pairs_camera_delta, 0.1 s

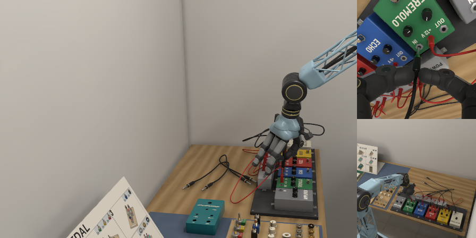R 375 142 1620, -2 88 47, -86 22 -46, 4, tips 0 -15 159, 30 95 176, 0 12 160, -30 103 173. Base. Camera 722, -5 -96 -27

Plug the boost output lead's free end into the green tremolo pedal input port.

position x=-1 y=+5 z=+1 rotation rx=+0.4 ry=+0.4 rz=-0.3 grip=-4 thumb thumb_x=+0 thumb_y=+13 thumb_z=-8 middle middle_x=+0 middle_y=-20 middle_z=-13 ring ring_x=+0 ring_y=+5 ring_z=-3 | base forward=+0 left=+0 turn_left=+0.0
